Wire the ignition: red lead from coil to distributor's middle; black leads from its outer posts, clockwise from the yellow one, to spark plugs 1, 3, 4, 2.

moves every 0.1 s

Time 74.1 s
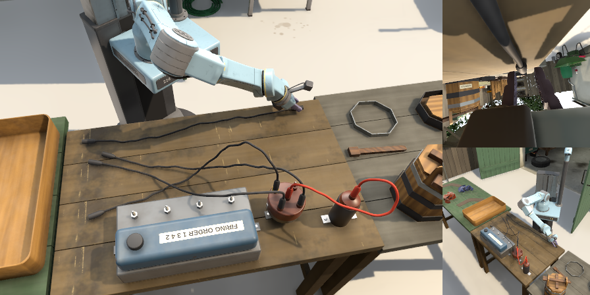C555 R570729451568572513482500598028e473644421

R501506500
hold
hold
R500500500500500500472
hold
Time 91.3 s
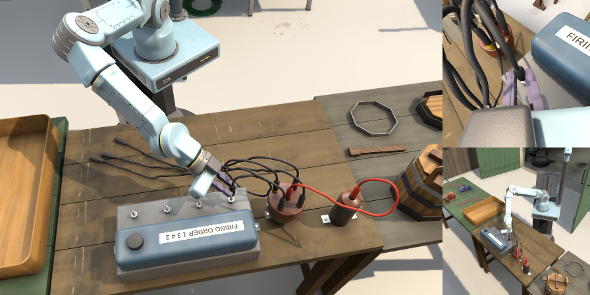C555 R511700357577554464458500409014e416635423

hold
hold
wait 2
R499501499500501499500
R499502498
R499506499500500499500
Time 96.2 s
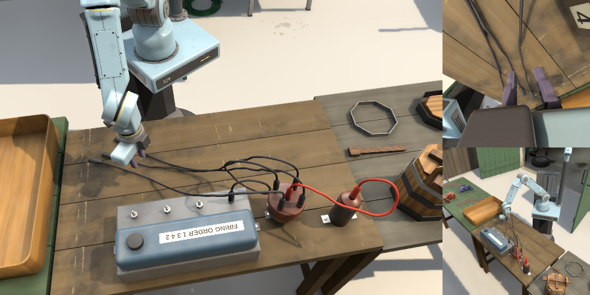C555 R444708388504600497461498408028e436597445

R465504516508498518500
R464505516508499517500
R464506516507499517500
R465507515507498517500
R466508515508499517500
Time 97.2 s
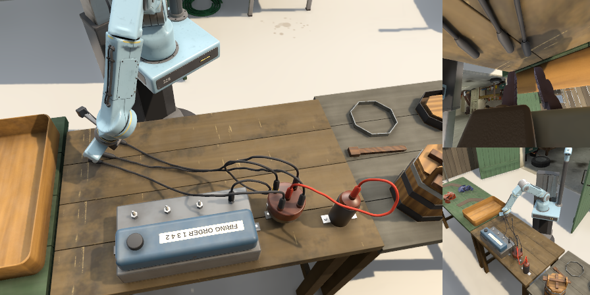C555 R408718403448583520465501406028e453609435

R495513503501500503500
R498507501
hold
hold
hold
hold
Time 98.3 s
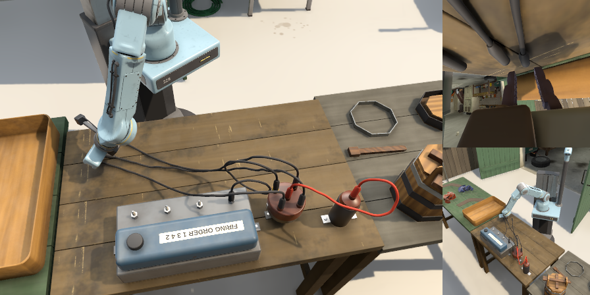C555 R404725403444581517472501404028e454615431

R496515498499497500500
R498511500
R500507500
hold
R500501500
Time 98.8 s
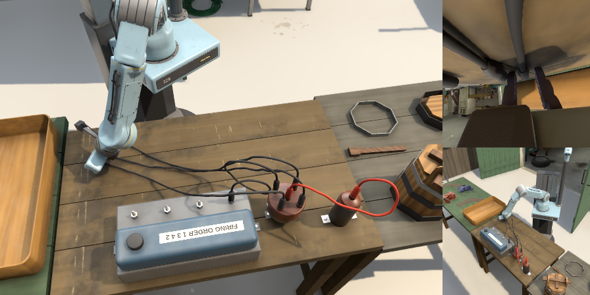C555 R403731402443581515474500403028e455619428

R500500500500500500472
hold
hold
hold
hold
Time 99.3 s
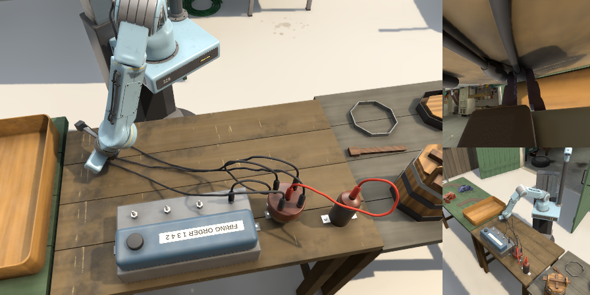C555 R403731402443581515474500403014e455619428

hold
hold
hold
R501493499
R502485498500500499500
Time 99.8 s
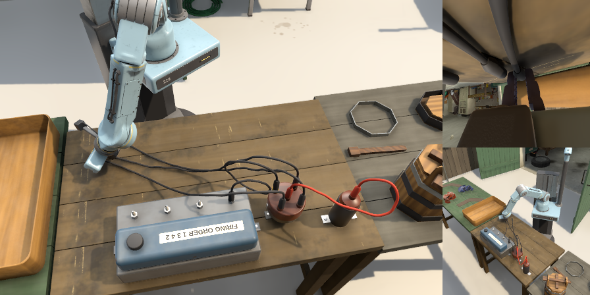C555 R404729402444581515474500403014e455618429

R506474491498501495500
R510466483497501491500
R514465474495501487500
R517468468494502484500
R518472464494502482500
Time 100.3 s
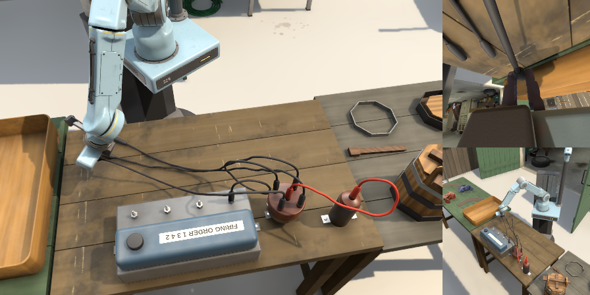C555 R411712389463592509472498404014e443605437

R519474463493502481500
R519475461493502481500
R520476460493502482500
R521478460493502482500
R523479462493502482500
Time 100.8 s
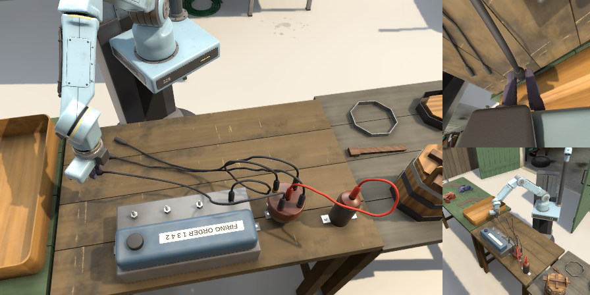C555 R422698368496600498467496406014e429604439

R527479464493502481500
R532480467494502481500
R538483473494502482500
R543486481493502482500
R548491491493502481500
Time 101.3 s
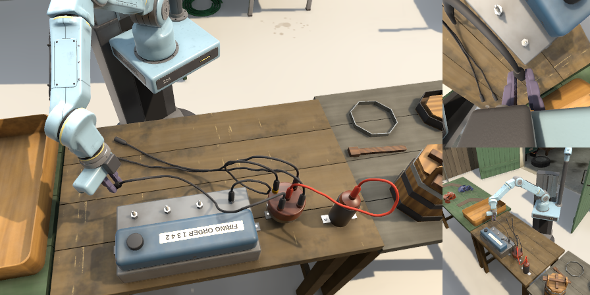C555 R442688354530594485463497407014e424608436

R549497501493502481500
R550502508493502482500
R549503512493502482500
R549504510494502482500
R550504506494502482500
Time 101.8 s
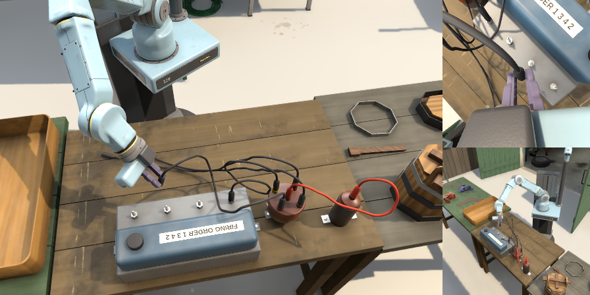C555 R469689358559576473459499409014e417608439

R550506497494502483500
R547508489494502484500
R535517488495501488500
R522524491497501492500
R511522495
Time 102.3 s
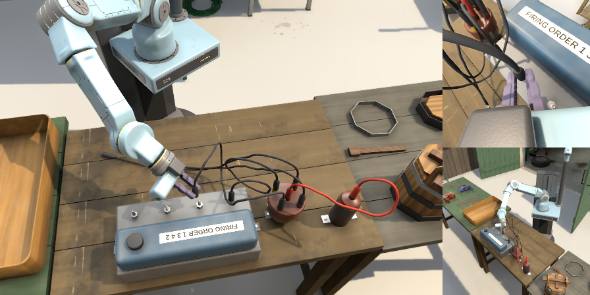C555 R488697353573559466457501410014e411624430

R505516498
R501507500
R500503500500500500500
R500501500
hold
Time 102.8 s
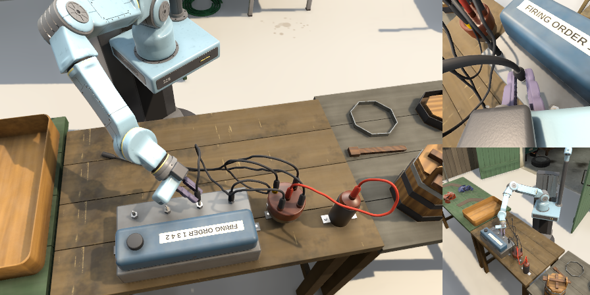C555 R489700353573559465457500410014e410628428

hold
hold
hold
hold
hold
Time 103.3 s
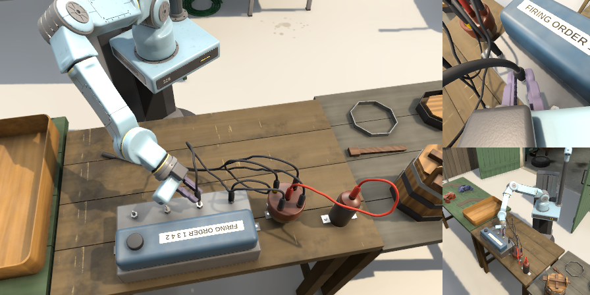C555 R489700353573559465457500410014e410628428

R501501500500500499500
R502502499
R502505499
R502508500
R500511500
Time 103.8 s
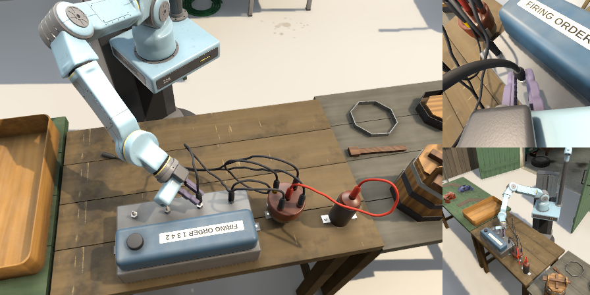C555 R490703353574558465457501410014e410630427

R500512500
R500511500
R500513500
R500514500
R500514500501500500500
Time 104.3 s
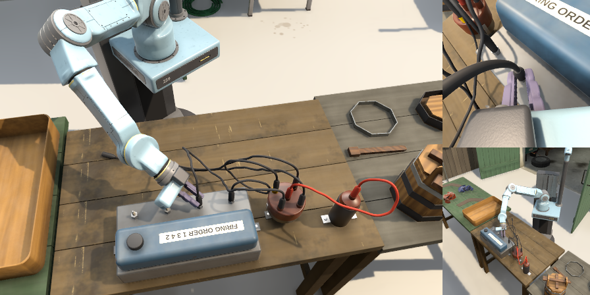C555 R490706353574557465457500410014e408635425

R500515500
R500512500
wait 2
R500511500
R500509500
R500505500501500501500
R500502500501500500500
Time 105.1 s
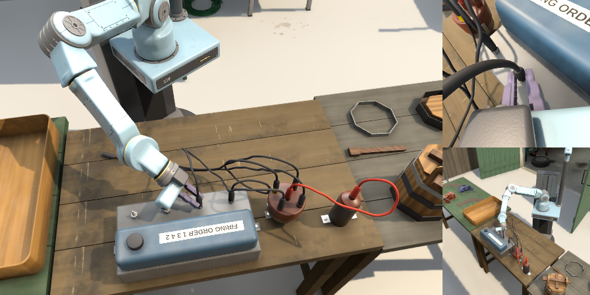C555 R490707353575557465457500410014e407636425

R500500500500500500500
R500499500
hold
hold
R500499500500500500514
R500500500
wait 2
R495497503
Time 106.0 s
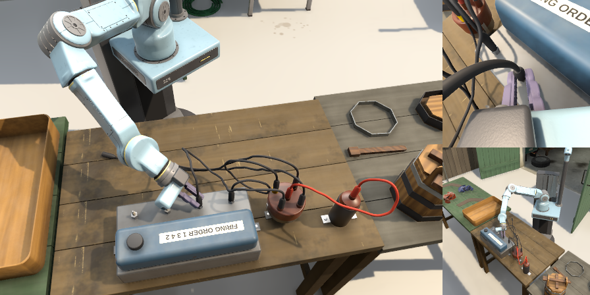C555 R490707353575557465457500410014e407636425

R488494507501500501500
R475491513502500505500
R466492518504500509500
R464496521507500513500
R469500520508500516500e529456516
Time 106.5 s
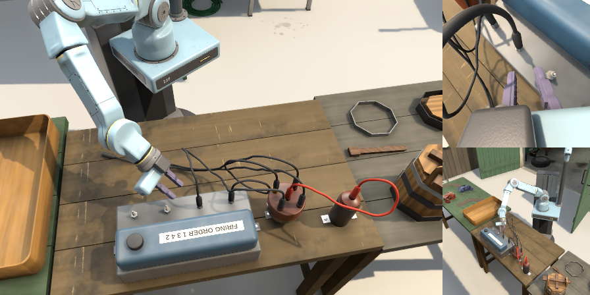C555 R474703361565570469457501410028e406621433

R474502520509500518500e537460514
R476503522509500518500e536467513
R477505523509500518500e535473511
R478505523509500517500e535477510
R478505524509500518500
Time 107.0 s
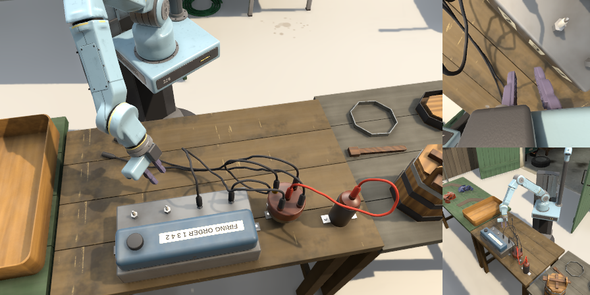C555 R461705374538591482456501410028e425604440

R479506524509499518500
R480506525509499518500
R479505525508500518500
R480504525508500518500
R480504525509500518500
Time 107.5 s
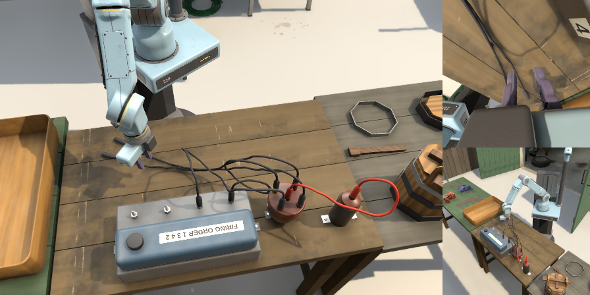C555 R450708387507600497456501410028e441598444

R480505525509500518500
R480505525509500518500
R480506525509500518500
R480506525509500518500
R481506525509499518500
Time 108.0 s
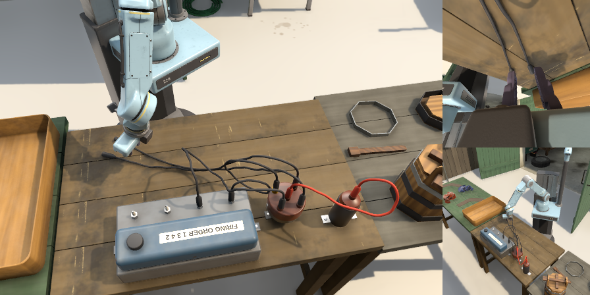C555 R438710401475596513455501411028e456598445

R481506525509499518500
R481507524509500518500
R481508524509500518500
R482511523509500517500
R484512521508500517500
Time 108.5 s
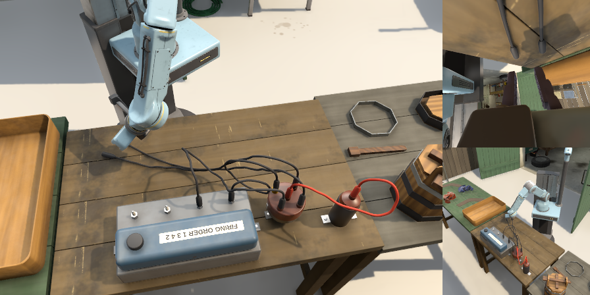C555 R428715414446580528455500411028e470605442

R487514517507500515500
R491516512506499512500
R494515507504500508500
R497512504502500504500
R499507502
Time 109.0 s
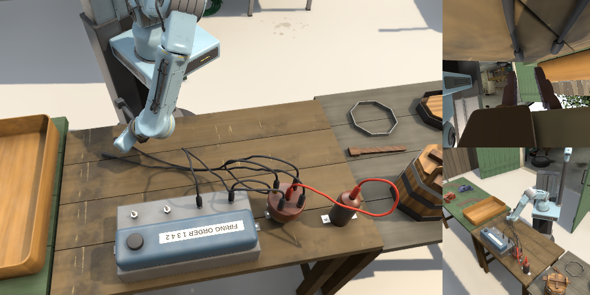C555 R424722419434567533455500411028e479617437

R500503501
hold
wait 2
R499502501
R497504503
R494508505
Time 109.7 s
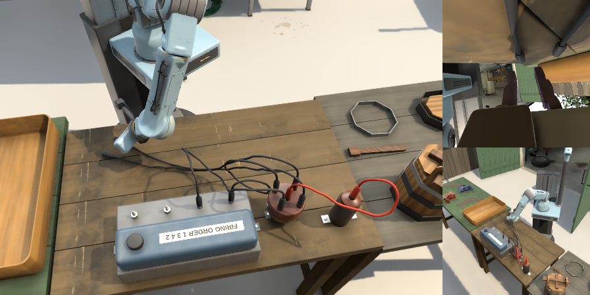C555 R424723419434568533455500411028e480618436

R493512506
R494514504
R496513503
R497509501
R498506501
